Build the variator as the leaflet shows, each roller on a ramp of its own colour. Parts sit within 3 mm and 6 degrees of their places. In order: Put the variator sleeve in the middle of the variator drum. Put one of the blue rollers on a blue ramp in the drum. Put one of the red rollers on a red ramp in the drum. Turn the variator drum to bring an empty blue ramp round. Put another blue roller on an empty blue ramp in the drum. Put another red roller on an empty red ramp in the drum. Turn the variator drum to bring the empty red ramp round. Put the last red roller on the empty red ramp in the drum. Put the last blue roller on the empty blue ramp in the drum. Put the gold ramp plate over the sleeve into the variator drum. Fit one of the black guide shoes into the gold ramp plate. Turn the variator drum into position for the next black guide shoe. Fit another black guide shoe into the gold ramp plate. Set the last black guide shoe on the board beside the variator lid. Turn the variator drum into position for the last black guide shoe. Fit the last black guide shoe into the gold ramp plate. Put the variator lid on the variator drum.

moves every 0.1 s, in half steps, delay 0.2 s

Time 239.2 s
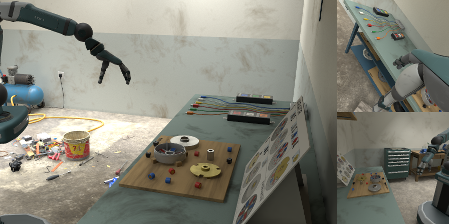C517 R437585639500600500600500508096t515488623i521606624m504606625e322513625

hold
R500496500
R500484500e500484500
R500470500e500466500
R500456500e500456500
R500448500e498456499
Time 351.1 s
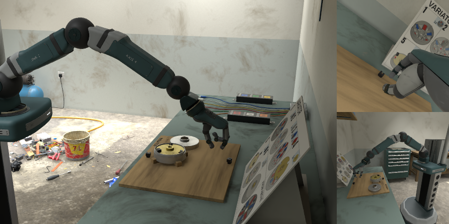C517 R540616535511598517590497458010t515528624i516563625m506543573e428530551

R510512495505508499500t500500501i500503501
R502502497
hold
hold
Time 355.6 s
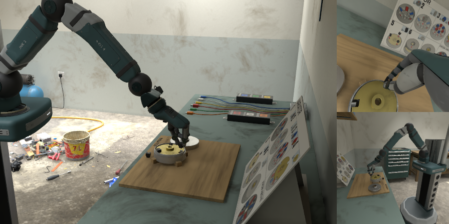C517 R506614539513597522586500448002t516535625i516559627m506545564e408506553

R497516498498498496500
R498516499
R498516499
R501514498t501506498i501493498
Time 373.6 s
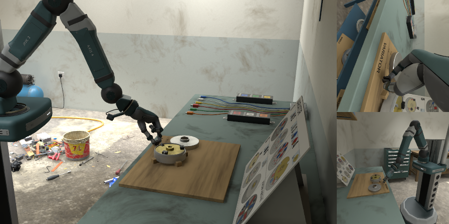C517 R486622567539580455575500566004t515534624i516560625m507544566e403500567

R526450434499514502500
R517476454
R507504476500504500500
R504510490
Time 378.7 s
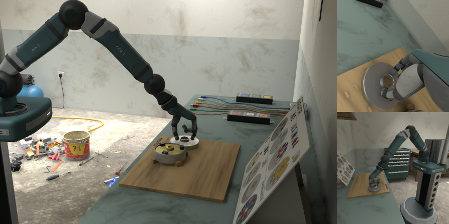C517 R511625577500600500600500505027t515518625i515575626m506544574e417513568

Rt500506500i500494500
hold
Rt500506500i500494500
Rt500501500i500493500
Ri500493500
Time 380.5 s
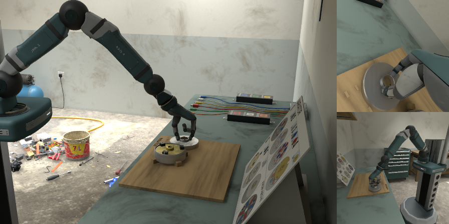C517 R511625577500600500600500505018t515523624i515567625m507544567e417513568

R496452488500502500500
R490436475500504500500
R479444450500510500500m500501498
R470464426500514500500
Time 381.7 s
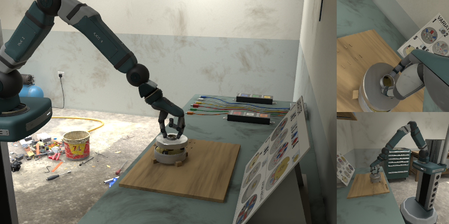C517 R499611546500600500599500484018t515523624i515567625m507545563e403501557

R499500497
hold
hold
hold
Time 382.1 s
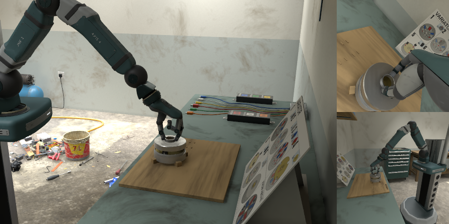C517 R498611544500600500598500483018t515523624i515567625m507545563e403501557

R498510499503504499500
R497518501504506498500
R497522501503504499500
R500520500
R500516500
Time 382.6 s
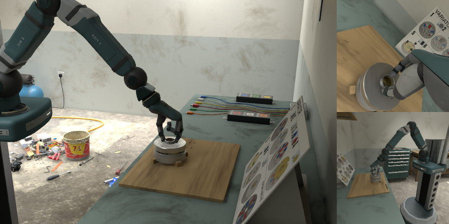C517 R498613544501600502598500480018t515523624i515567625m507545563e404502556

R498516499t501513497i502488497
Rt501504499i501496499
R500510500t500499500i500501500
Rt500497500i500504500
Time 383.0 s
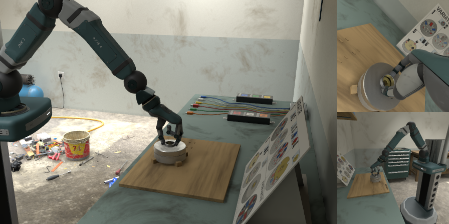C517 R498616544501600502598500480018t515523624i515567625m507545563e406503556

Rt500495500i500506500
Rt500493500i500510500m500499505
Ri500511500m500499506
Rt500494500i500510500m500500506
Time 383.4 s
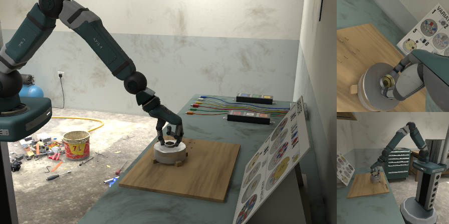C517 R498616544501600502598500480023t515520624i515569625m507545563e406503556

Rt500495500i500507500m500500506
Rm499500505
Rt500502500i500499500m499499505
Rt501509500i501492500m500499501
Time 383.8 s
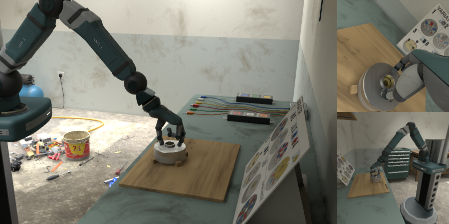C517 R498617544501600502598500480030t515516624i515578625m507544571e406503556

Rt501515498i501486499m500500497
R498504499t501517497i501485498
R498492499t500506499i500495499m500500499
R497472501t500491501i500511501m500500502
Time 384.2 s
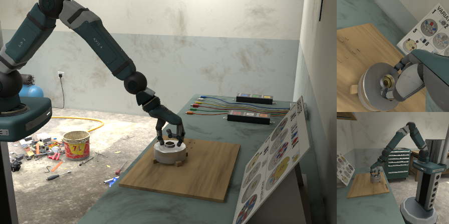C517 R498617544501600502598500480020t516522624i516570624m506544571e406503556

R480440502t499482501i499519501
R456424506498498499500t499481501i499519501m500500502
R433432510497496501500m500500502
R422448513496496502500t500494500
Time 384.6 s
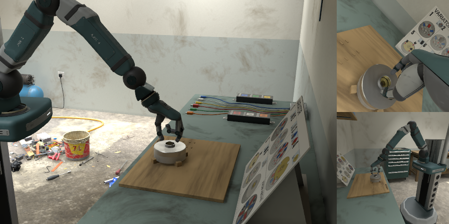C517 R495608545501600502598500480035t515513625i515582625m506544572e397497558

R434466511
R456480506499498502500
R479492504
hold
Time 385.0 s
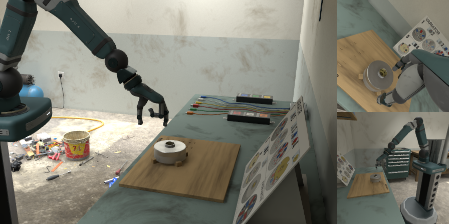C517 R480598547501600500598499482048t515504625i515589625m506544574e383490560

hold
hold
hold
hold
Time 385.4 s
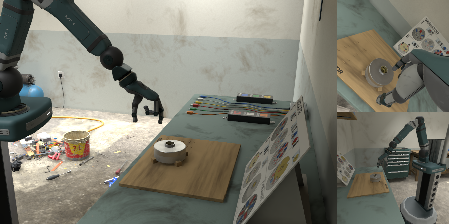C517 R479597547500600500598500483048t515504625i515589625m506544574e382490560

hold
hold
hold
hold
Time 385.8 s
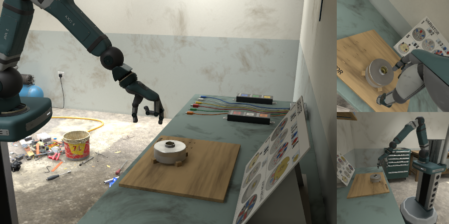C517 R479597547500600500598500483048t515504625i515589625m506544574e382490560

hold
hold
hold
hold
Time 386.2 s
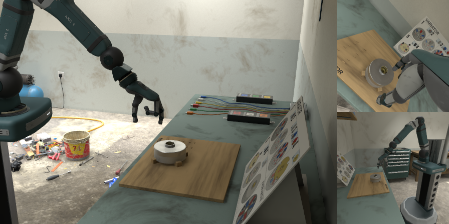C517 R479597547500600500598500483048t515504625i515589625m506544574e382490560

done
